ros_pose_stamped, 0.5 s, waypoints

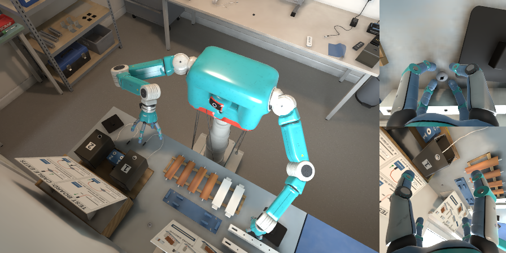R 442 -245 361, 49 9 -87, -19 98 0, 126, tips 0 -73 123, 72 0 123, 0 72 123, -72 0 123. L 510 419 15, -1 0 -100, -67 74 1, 37, tips 0 25 123, 26 0 123, 0 -25 123, -26 0 123. Base. Camera 847 190 1337, -47 -24 -85, -47 88 2
right_pose: {position: {x: 0.4424, y: -0.2447, z: 0.3610}, orientation: {x: -0.090, y: 0.962, z: 0.024, w: 0.258}}
right_gripper: {position: 0.1261}
right_thumb: {thumb_x: 0.0000, thumb_y: -0.0726, thumb_z: 0.1232}
right_index: {index_x: 0.0725, index_y: 0.0000, index_z: 0.1232}
right_middle: {middle_x: 0.0000, middle_y: 0.0725, middle_z: 0.1232}
right_ring: {ring_x: -0.0725, ring_y: 0.0000, ring_z: 0.1232}
left_pose: {position: {x: 0.5102, y: 0.4193, z: 0.0152}, orientation: {x: 0.360, y: -0.933, z: -0.004, w: 0.004}}
left_gripper: {position: 0.0374}
left_thumb: {thumb_x: 0.0000, thumb_y: 0.0254, thumb_z: 0.1234}
left_index: {index_x: 0.0259, index_y: 0.0000, index_z: 0.1229}
left_middle: {middle_x: 0.0000, middle_y: -0.0254, middle_z: 0.1234}
left_ring: {ring_x: -0.0259, ring_y: 0.0000, ring_z: 0.1229}
base: {forward: 0.0000, left: 0.0000, turn_left: 0.000}

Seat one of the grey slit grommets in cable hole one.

right_pose: {position: {x: 0.4423, y: -0.2447, z: 0.3610}, orientation: {x: -0.090, y: 0.962, z: 0.024, w: 0.258}}
right_thumb: {thumb_x: 0.0000, thumb_y: -0.0725, thumb_z: 0.1232}
right_index: {index_x: 0.0723, index_y: 0.0000, index_z: 0.1233}
right_middle: {middle_x: 0.0000, middle_y: 0.0723, middle_z: 0.1233}
right_ring: {ring_x: -0.0723, ring_y: 0.0000, ring_z: 0.1233}
left_pose: {position: {x: 0.5100, y: 0.4191, z: 0.0100}, orientation: {x: 0.360, y: -0.933, z: -0.004, w: 0.004}}
left_gripper: {position: 0.0276}
left_thumb: {thumb_x: 0.0000, thumb_y: 0.0169, thumb_z: 0.1223}
left_index: {index_x: 0.0184, index_y: 0.0000, index_z: 0.1229}
left_middle: {middle_x: 0.0000, middle_y: -0.0177, middle_z: 0.1228}
left_ring: {ring_x: -0.0188, ring_y: 0.0000, ring_z: 0.1228}
